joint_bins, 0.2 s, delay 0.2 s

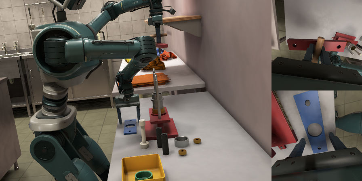R joints 85 -12 -120 100 -100 63 26, 250 100 26, 0 0 -100, -100 0 0, 75. L joints 134 55 -117 99 -65 97 -140, 433 295 370, -1 0 -100, -1 -100 0, 22. Torso joints 394. Base. Camera 320 -1335 496, -2 97 -22, 99 -1 -11

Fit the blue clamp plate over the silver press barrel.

128 128 128 127 129 127 126 175 128 128 128 128 128 128 128 0 128 128 128 128
